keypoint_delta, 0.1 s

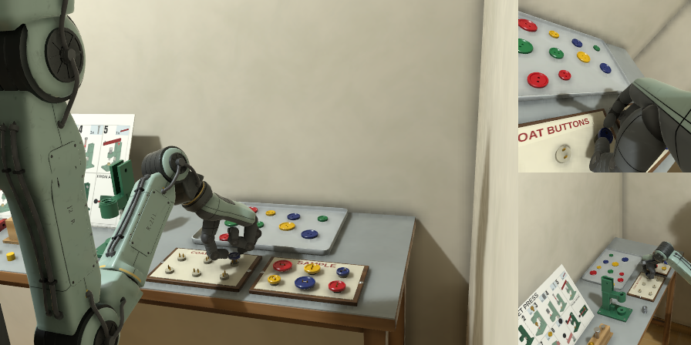R -90 540 1067, 0 100 1, 92 -1 39, 10, tips 23 36 129, 24 75 130, 8 54 76, -14 52 67. Base. Camera 568, -2 32 95, 100 7 0

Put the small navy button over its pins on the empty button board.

R500504501508500505491500497t501507498i501493497m500500500r500500500 B500500500
